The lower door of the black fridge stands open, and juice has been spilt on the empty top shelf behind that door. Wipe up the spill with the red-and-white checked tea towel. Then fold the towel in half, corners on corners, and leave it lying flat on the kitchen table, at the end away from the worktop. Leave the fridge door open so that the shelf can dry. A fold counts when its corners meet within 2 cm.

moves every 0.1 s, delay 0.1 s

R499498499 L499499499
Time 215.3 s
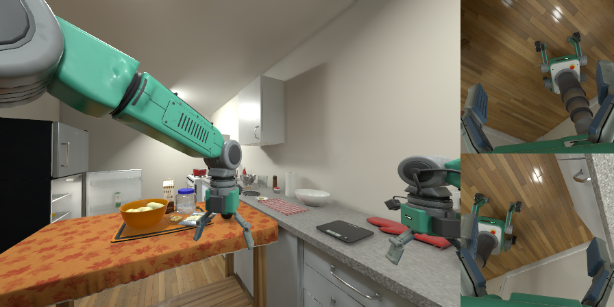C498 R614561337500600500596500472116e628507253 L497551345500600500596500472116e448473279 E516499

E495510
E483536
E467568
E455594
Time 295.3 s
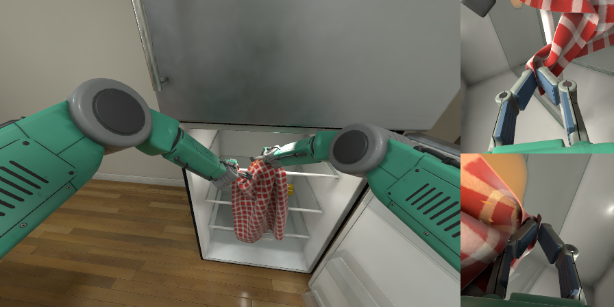C531 R548610430500547588500412547003e568537314 L505605397516547587491588454003e453519308 E500532

R498500498
R493500498
R482501499
R471501500 L499498499
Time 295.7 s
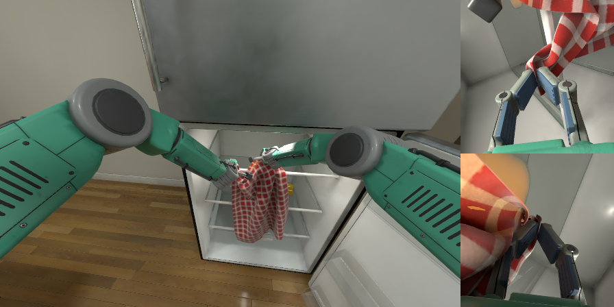C531 R546611431499547588500412547003e567538314 L505605397516547587491588454003e452519308 E500532

R464500501
R463500500
R467500499
R480501496
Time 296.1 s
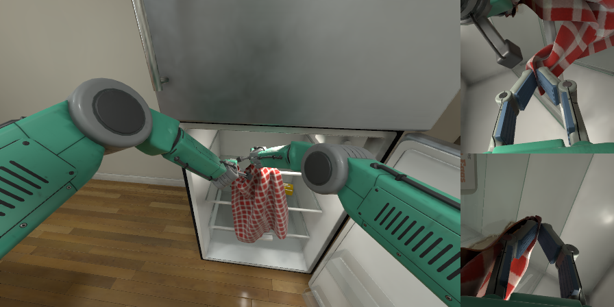C531 R533612432500547588500412547003e555545312 L505605397516547587491588454003e453519308 E500532

R504502492
R525502489
R538503487
R541503486
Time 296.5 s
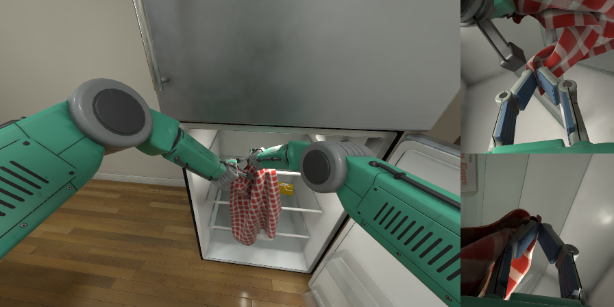C531 R534612431499546589500411546003e554544312 L505605397516547587492588454003e453519308 E500532

R538503487
R526503489
R503503492
R481504494
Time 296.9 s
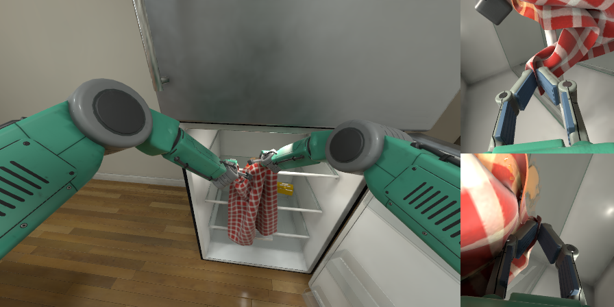C531 R545612427499546589501411546003e566535314 L505605397516547587491588454003e453519308 E500532

R466504495
R461504495
R462504495
R472504494
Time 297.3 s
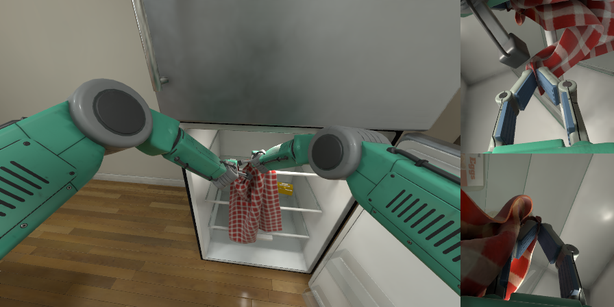C531 R532612426500546589500411546003e556537313 L505605397516547587491588454003e453519308 E500532

R495503491
R516503489
R532503488
R540503488
